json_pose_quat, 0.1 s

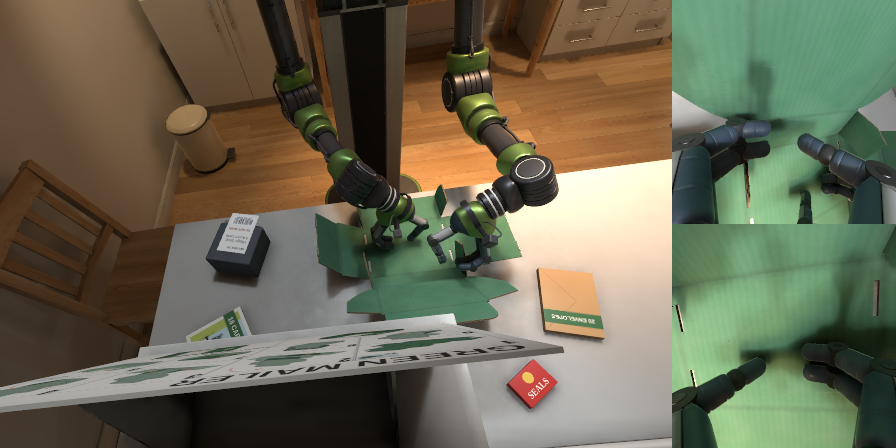R 509 39 7, 19 12 -97, 6 -99 -11, 35, tips 0 -26 130, 12 25 130, -12 26 130. L 623 128 90, 42 -38 -82, -15 -92 36, 25, tips 0 22 129, 12 -21 131, -12 -20 130. Base. Camera 965 -42 806, -55 -9 -83, 3 99 -12
{"right": {"position": [0.509, 0.039, 0.007], "rotation": [0.056, -0.993, -0.025, -0.099], "gripper": 0.035, "thumb": [0.000, -0.026, 0.130], "index": [0.012, 0.025, 0.130], "middle": [-0.012, 0.026, 0.130]}, "left": {"position": [0.623, 0.128, 0.090], "rotation": [0.194, 0.953, -0.032, 0.229], "gripper": 0.025, "thumb": [0.000, 0.022, 0.129], "index": [0.012, -0.021, 0.131], "middle": [-0.012, -0.020, 0.130]}, "base": [0.000, 0.000, 0.000]}

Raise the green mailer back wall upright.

{"right": {"position": [0.510, 0.038, -0.004], "rotation": [0.062, -0.993, -0.027, -0.101], "gripper": 0.044, "index": [0.012, 0.026, 0.131], "middle": [-0.012, 0.043, 0.139]}, "left": {"position": [0.596, 0.127, 0.092], "rotation": [0.198, 0.931, -0.046, 0.304], "gripper": 0.026, "index": [0.012, -0.022, 0.131]}}
